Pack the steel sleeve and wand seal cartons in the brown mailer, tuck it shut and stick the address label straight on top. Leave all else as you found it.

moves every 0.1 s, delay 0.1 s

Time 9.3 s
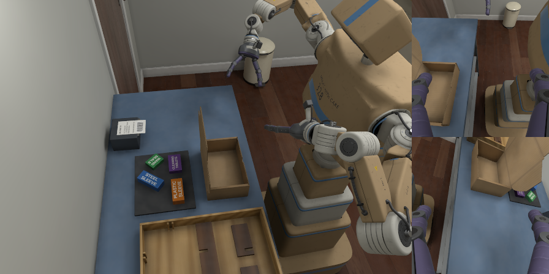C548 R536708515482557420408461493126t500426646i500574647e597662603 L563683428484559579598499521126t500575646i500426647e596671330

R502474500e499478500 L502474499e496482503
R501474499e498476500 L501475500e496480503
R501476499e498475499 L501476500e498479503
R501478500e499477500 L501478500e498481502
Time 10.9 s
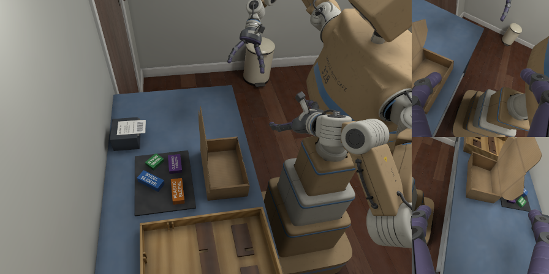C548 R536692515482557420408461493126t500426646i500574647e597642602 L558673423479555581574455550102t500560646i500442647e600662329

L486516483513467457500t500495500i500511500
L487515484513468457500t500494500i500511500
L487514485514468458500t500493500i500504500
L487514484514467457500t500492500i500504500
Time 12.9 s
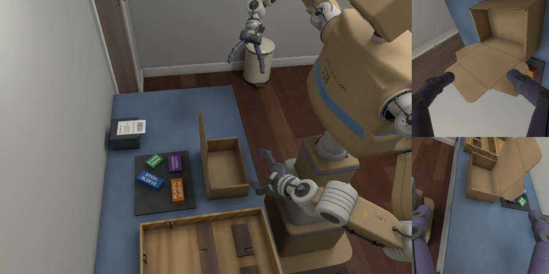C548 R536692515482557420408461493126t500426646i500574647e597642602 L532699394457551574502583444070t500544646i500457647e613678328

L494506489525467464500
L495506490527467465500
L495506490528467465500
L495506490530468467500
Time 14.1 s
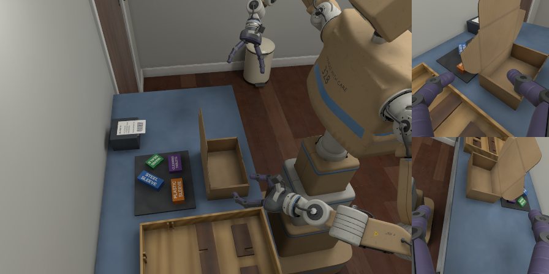C548 R536692515482557420408461493126t500426646i500574647e597642602 L526706383429538560565500576070t500544646i500457647e627694334

L501499500500500500500
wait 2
B499499503
B498497510
B496494520
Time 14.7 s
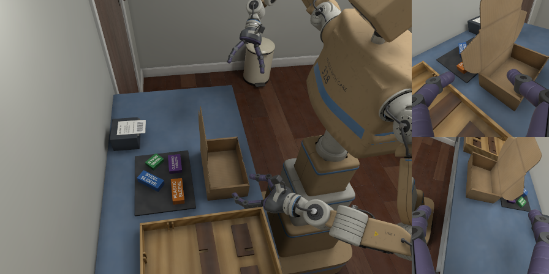C548 R536692515482557420408461493126t500426646i500574647e597642602 L526706383429538560564500576070t500544646i500457647e627694334

B494491531
B492489540
B490486549
B489483557
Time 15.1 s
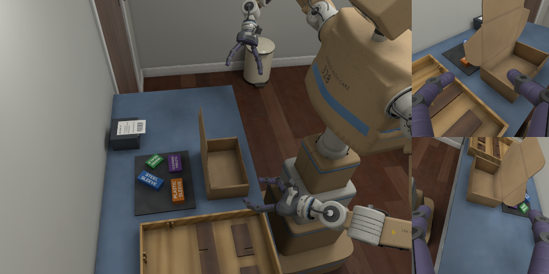C548 R533692510490557418409461483126t500426646i500574647e583642603 L536706378424538552556500583070t500544646i500457647e645694341

B488481564
B486480571
B485478575
B485477578
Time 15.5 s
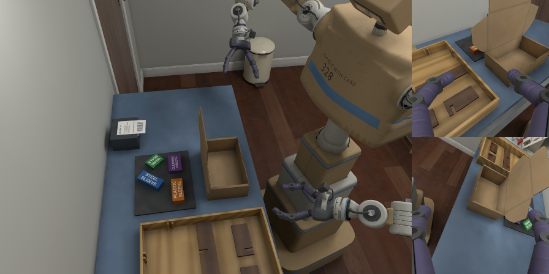C548 R529692500506557418414461466126t500426646i500574647e559642601 L558706371415538537540500592070t500544646i500457647e673694356

B485476582
B484475585
B484475583
B485475582
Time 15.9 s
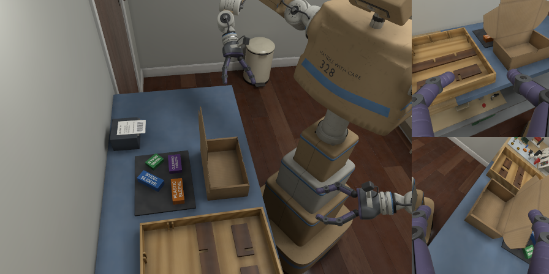C548 R527692489523557421423461449126t500426646i500574647e538642595 L582706368409538518520500598070t500544646i500457647e695694375

B485476582
B485477578
B486479573
B487480567
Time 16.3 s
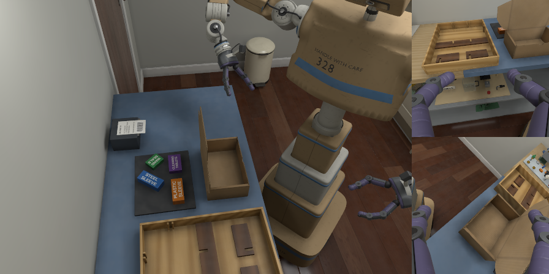C548 R528692475543557430439461431126t500426646i500574647e509642578 L612706373408538494494500600070t500544646i500457647e721694411

B488482561
B490485553
B492488544
B493490535
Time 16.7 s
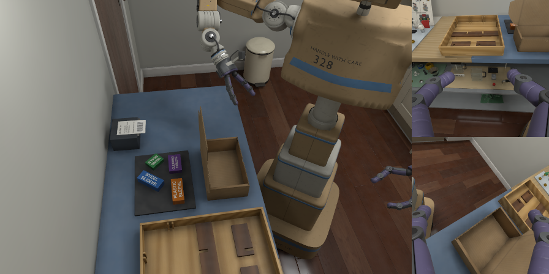C548 R531692466554557438452461422126t500426646i500574647e495642565 L631706380410538478477500597070t500544646i500457647e731694434

B495493525
B497496515
hold
hold
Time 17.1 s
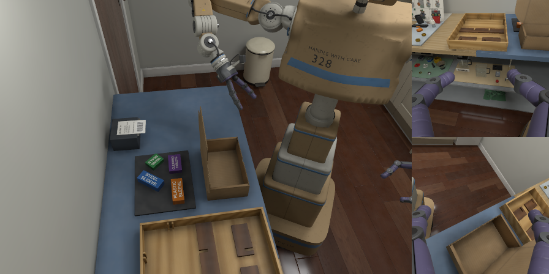C548 R532692463558557442457461419126t500426646i500574647e491642561 L638706383411538473470500596070t500544646i500457647e734694442

hold
hold
hold
R485496503502507500500t500505500i500495500 Lt500492500i500508500
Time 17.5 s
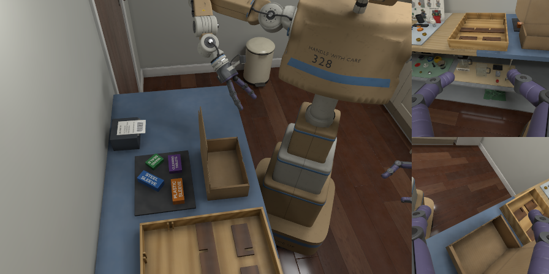C548 R532692462558557442457461419126t500426646i500574647e491642561 L638706383411538473470500596070t500544646i500457647e734694442

R468493505505514499500 Lt500488500i500512500
R452490506507520498500t500505500i500496500 Lt500488500i500512500
R442490506508524498500t500504500i500496500 Lt500488500i500512500
R436492505508525498500t500502501i500496501 Lt500488500i500512500
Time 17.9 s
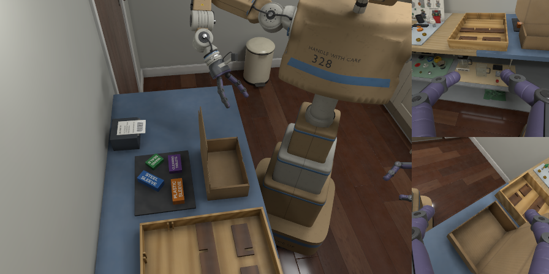C548 R517689464546561435439468427120t500431646i500568647e496634566 L638706383411538473471500596047t500532646i500468647e734694442

R436496503507524499500t500512503i500480504 Lt500496499i500506499
R435501500507524499500t500502501i500495501 Lt500486496i500521493
R437507497506523499500t500511502i500483502 Lt500496499i500505498
R439515492506521500500t500497499i500503499 Lt500486496i500518494
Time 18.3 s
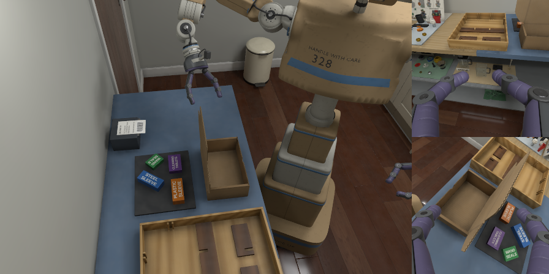C548 R489689464524567430417477450102t500438648i500557649e495634565 L638706383411538473471500596018t500519644i500484644e734694442

R444523487505519501500t500495497i500510497 Lt500504502i500494503
R450533480504520501500t500492497 Lt500495499i500507499
R457541475504523500500 Lt500507503i500490504
R468545471503526497500
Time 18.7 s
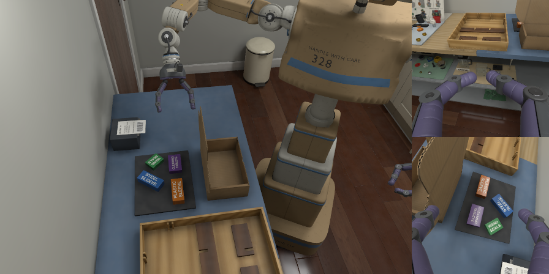C548 R465700457504572430406480474112t500434646i500563647e488652553 L638706383411538473470500596010t500515644i500488644e734694442

R475547466503529495500
R481544464502531495500
R484542464501532494500
R487542465500532494500
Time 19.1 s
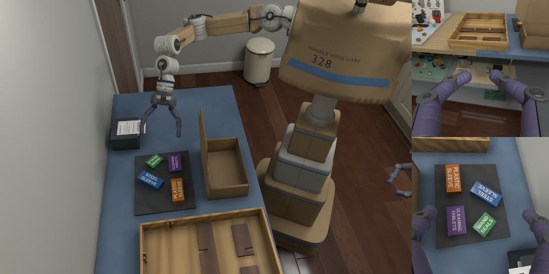C548 R453720444482575436402488514115t500433646i500565647e488673535 L638706383411538473470500596023t500520646i500480646e734694442

R489542465499530494500
R491540470499525495500e518531456
R494536477499518497500e519528464
R498522488e514518479
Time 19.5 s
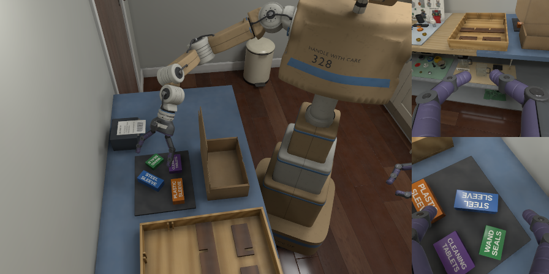C548 R447737431466577445413498550115t500433646i500565647e495685518 L638706382411538473470500596024t500520646i500480646e734694442

R501507496500503501500
hold
hold
hold
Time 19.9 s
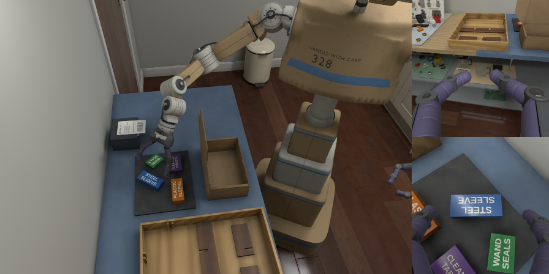C548 R447741429463577447416497554115t500433646i500565647e496687517 L638706383411538473470500596024t500520646i500480646e734694442

hold
R502497501 L501498501
R502496501
L502498502
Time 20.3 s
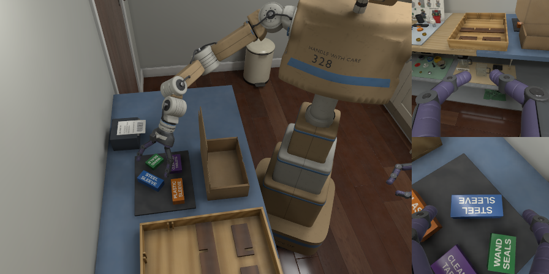C548 R447741428463577447416497554115t500433646i500565647e496687517 L638706383411538473470500596024t500520646i500480646e734694442

hold
hold
hold
R500508497
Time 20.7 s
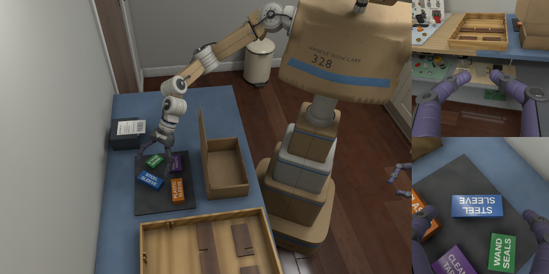C548 R447741428463577447416497554115t500433646i500565647e496687517 L638706383411538473471500596024t500520646i500480646e734694442

R499518493
R497524490
R497524491
R497521493
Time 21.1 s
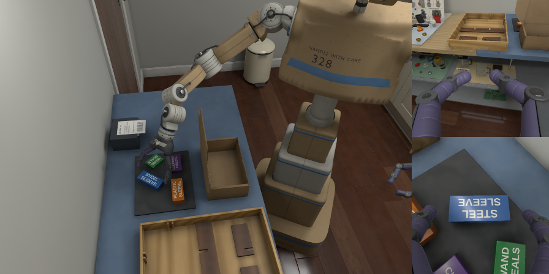C548 R446750425464577447416498554115t500433646i500565647e499688510 L638706383411538473470500596024t500520646i500480646e734694442

R497515495
R499508498
hold
hold
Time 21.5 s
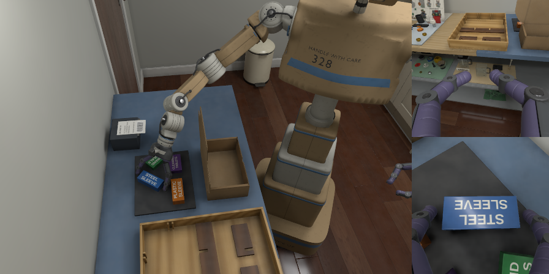C548 R445755423463577447416497554115t500433646i500565647e501688506 L638706383411538473470500596024t500520646i500480646e734694442

Rt500507500i500495500
hold
Ri500495500
Ri500495500
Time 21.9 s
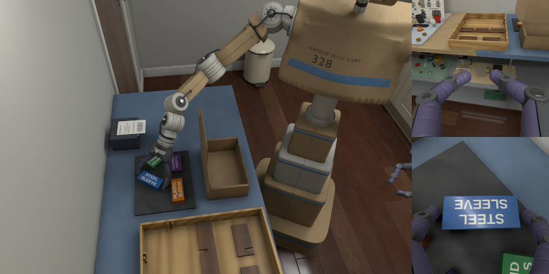C548 R445755423463577447416497554101t500440646i500559646e501689506 L638706383411538473471500596024t500520646i500480646e734694442

Ri500495500
Rt500501500i500495500
Rt500503500i500495500
Rt500504500i500495500
Rt500504500i500494500
Rt500503500i500494500
Rt500501501i500495501
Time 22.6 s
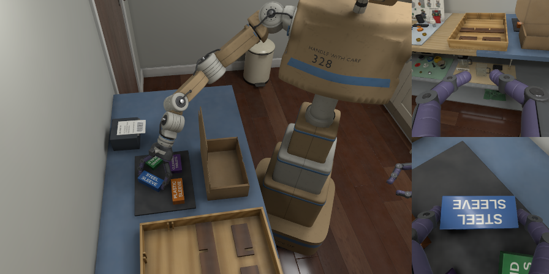C548 R445755423463577447416497554092t500443646i500552646e501689506 L638706383411538473471500596024t500520646i500480646e734694442

Rt500505501i500490501
Rt500509501i500486500
hold
Rt500511500i500485499
Rt500512500i500485500
hold
Rt500510501
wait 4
R500498502
hold
hold
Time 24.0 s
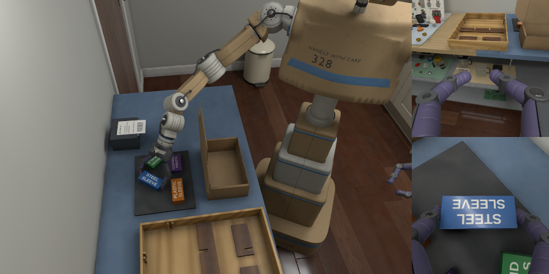C548 R445755423463577447416497554089t500445646i500550647e501689506 L638706383411538473471500596024t500520646i500480646e734694442

hold
R504487511500498499500
R507476524500495498500
R511473541500491498500 L500498502
R515475555500488497500e482490560
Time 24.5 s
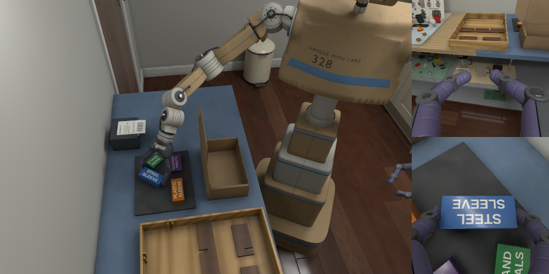C548 R446749429467577446414499550089t500445646i500550647e497689520 L638706383411538473471500596024t500520646i500480646e734694442

R519481561500486496500e485482564
R521485561500486496500
R522489555500487496500
R521492545500489496500
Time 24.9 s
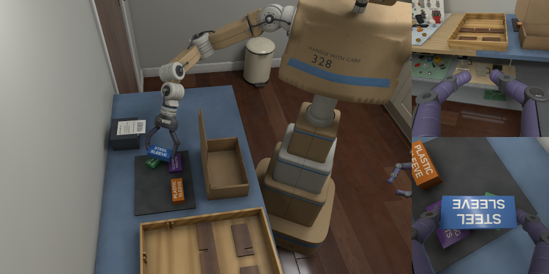C548 R454742453480578441406502534089t500445646i500550647e492680546 L638705383411538473471500596024t500520646i500480646e734694442

R522493540499490497500e502476540
R524493537498491497500e510492537
R526493536497492497500e518508535
R527493537496492497500e523514535
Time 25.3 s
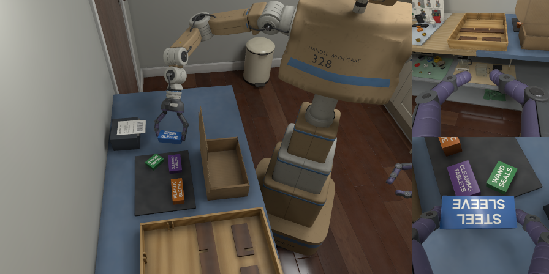C548 R463740469492578438402506521089t500445646i500550647e496676562 L638705383411538473471500596024t500520646i500480646e734694442

R536492537493493497500
R548491535490494496500
R557491525488498496500
R563491511486502496500
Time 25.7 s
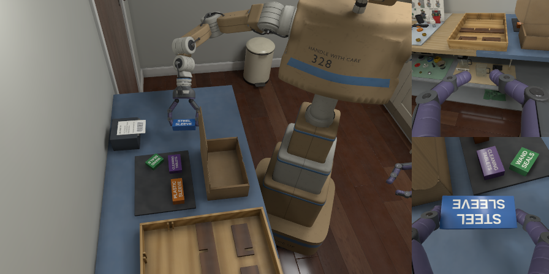C548 R479737484501570429401513511089t500445646i500550647e513685579 L638705383411538473471500596024t500520646i500480646e734694442

R563492490486507497500
R558492472488511499500
R546492456493515502500e534538484
R535493445498517503500e518543464
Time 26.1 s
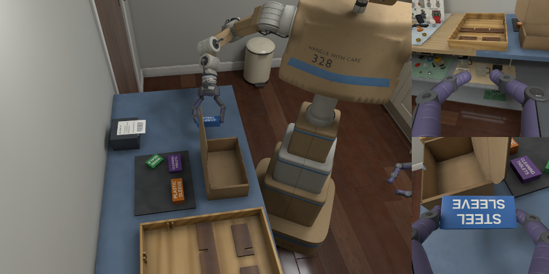C548 R504734477493557418404517520089t500445646i500550647e534700581 L638705383411538473471500596024t500520646i500480646e734694442

R523496439504518503500
R513498439508518504500
R506498453509514503500
R504498466507509501500e496514452
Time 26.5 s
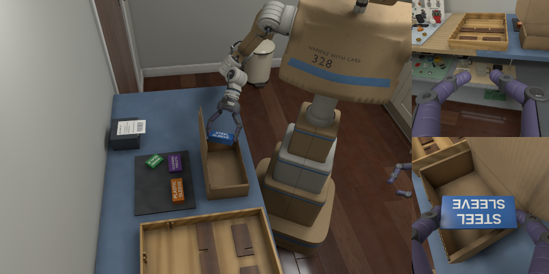C548 R512733452470561427411510545089t500445646i500550647e538719552 L638706383412538473470500596024t500520646i500480646e734694442

R503500476505506500500e463492478
R501504483505505500500e444480482
R497505493504504500500e457482487
Re485493495
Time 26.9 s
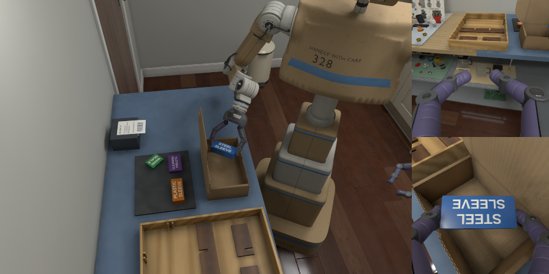C548 R513733442463567435416505554089t500445646i500550647e522714544 L638705383411538473470500596024t500520646i500480646e734694442

R501500502500500500500e499500500
hold
hold
hold
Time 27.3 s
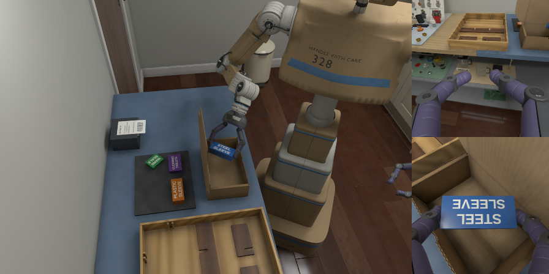C548 R512734442462567436416505554089t500445646i500550647e521714544 L638706383411538473470500596024t500520646i500480646e734694442

hold
hold
R500499501
R499499501
hold
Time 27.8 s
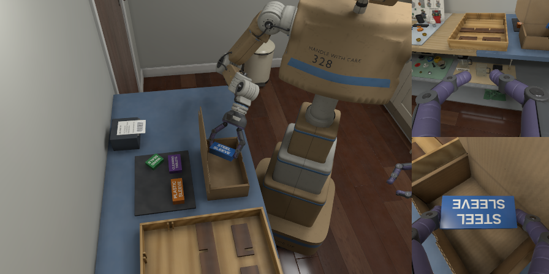C548 R512734442462567436416505554089t500445646i500550647e521714544 L638706383411538473471500596024t500520646i500480646e734694442

hold
hold
R500502490503503500500
R499506478506506499500
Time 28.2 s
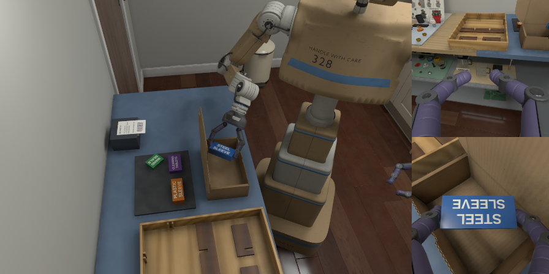C548 R512734441462568437417504555089t500445646i500550647e521714541 L638705383411537473470500596024t500520646i500480646e734694442

R496510471507507499500
R498514473507506499500
R498518478506505499500
R499523483505504498500
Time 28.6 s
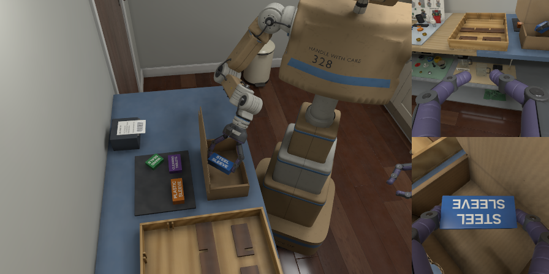C548 R510741429457574449423499563089t500445646i500550647e519713524 L638706382411538473470500596024t500520646i500480646e734694442

R499526490503502498500
R499526495502501499500
R499522499
R499516501
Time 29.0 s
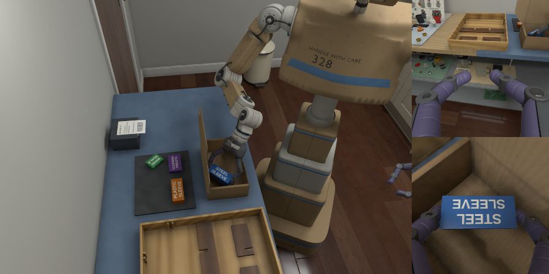C548 R510751426457577453424497565089t500445646i500550647e520712520 L638705383411538473470500596024t500520646i500480646e734694442

R500510501
R500506501
R500503501
hold
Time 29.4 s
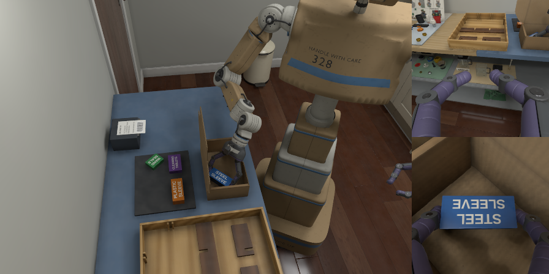C548 R510755426457577452424498565089t500445646i500550647e519712520 L638706383411538473470500596024t500520646i500480646e734694442

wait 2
Rt500505500i500492500
Rt500499500i500500501
Rt500498500i500502500
Rt500496500i500504500
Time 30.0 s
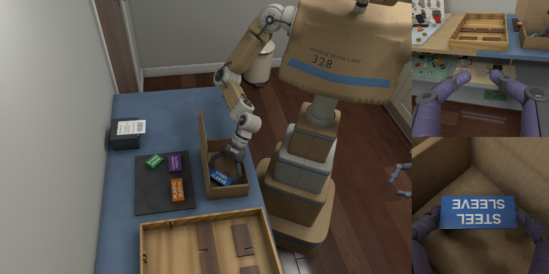C548 R510756426457577452424498565092t500443646i500552647e519712520 L638706383411538473471500596024t500520646i500480646e734694442

Rt500492500i500510500
Ri500510500
Rt500498500i500506500
hold
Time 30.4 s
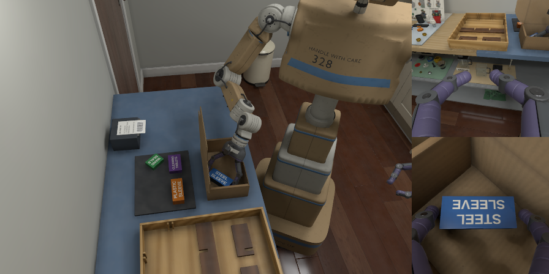C548 R510756426457577452424498565107t500437646i500561647e519712520 L638706383411538473471500596024t500520646i500480646e734694442

Rt500502500
hold
R502490505498499500500
R504474511496496500500
R506466519494492500500t500511500i500489500
R508468526492489499500
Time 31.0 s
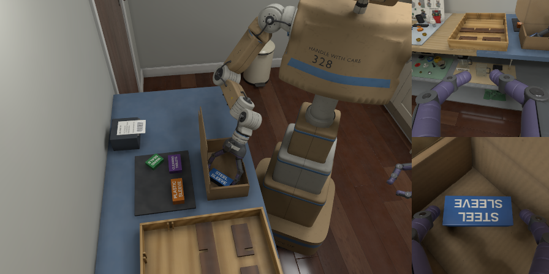C548 R511749428459575448421500562106t500438646i500561647e519713527 L638706383411537473471500596024t500520646i500480646e734694442

R509471530490488499500t500510500i500489500
R508473530489488499500t500505500i500489500e558524537
R504479529490489499500t500504500i500489500e564521520
R501488530492491498500t500505500i500496500e537509514
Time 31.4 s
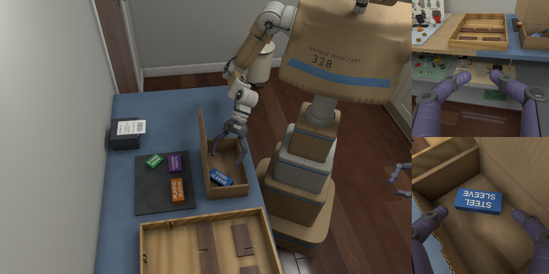C548 R515737439471567432412509547080t500450646i500547647e539722542 L638705383411537473471500596024t500520646i500480646e734694442

R501491529493492498500t500507500i500496500e505497522
R502492529493491497500t500497500e491491532
R499491536491490496500t500499500i500491499e494484548
R493491550487488494500t500502500i500499500e507476564
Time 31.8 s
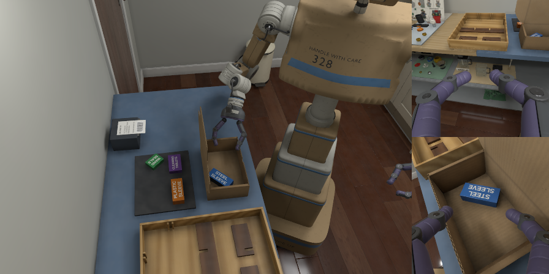C548 R516733451482559422407517534071t500453646i500541647e540718556 L638706383411537473471500596024t500520646i500480646e734694442

R482493558484491496500
R469500556485498500500t500505500i500503500
R457508548487506503500t500501500i500499500
R449515538491513506500t500503500i500492499
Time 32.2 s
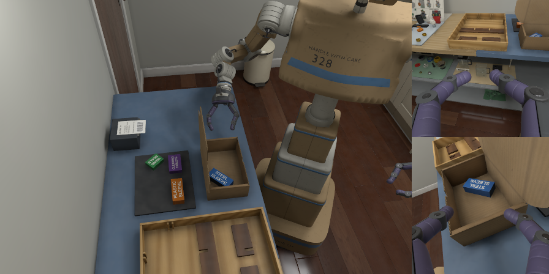C548 R509731471492545411406525521067t500457646i500540647e547710574 L638705383411537473471500596024t500520646i500480646e734694442

R444517527496518509500t500502500i500501500
R441517518501521510500
R438515506506523508500i500504500
R440509492511522505500i500502500
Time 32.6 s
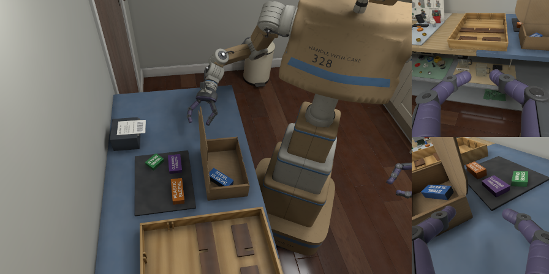C548 R486738483468536412410517540063t500459646i500539647e554712574 L638706383411538473471500596024t500520646i500480646e734694442

R443502475516518501500
R451493460520512495500
R459488449522507490500
R465487444522503488500
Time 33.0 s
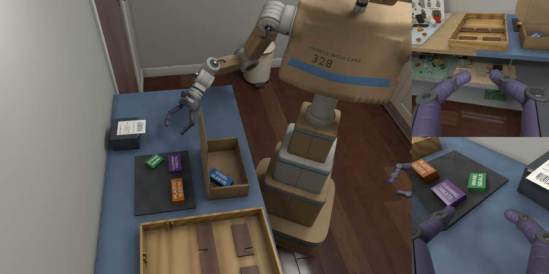C548 R462740474449552431422505562064t500459646i500540647e539717558 L638706383411538473470500596024t500520646i500480646e734694442

R471493452519500489500
R479504464513499492500
R490509479507499495500
R498505491
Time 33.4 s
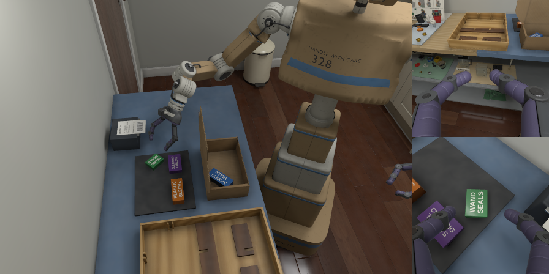C548 R449740452458575449423500564064t500459646i500540647e510706531 L638706382411538473470500596024t500520646i500480646e734694442

hold
R501499501500500500500
R501499501
R500504498
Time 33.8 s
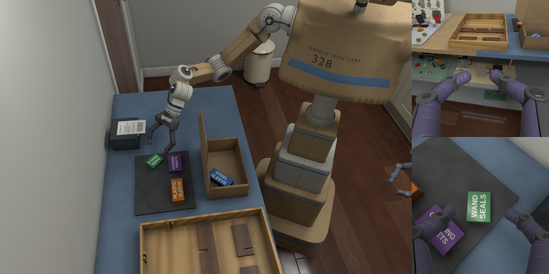C548 R449741451459577451423500564064t500459646i500540647e510706530 L638705383411538473470500596024t500520646i500480646e734694442

R498514494
R496522492
R495524492
R495523492
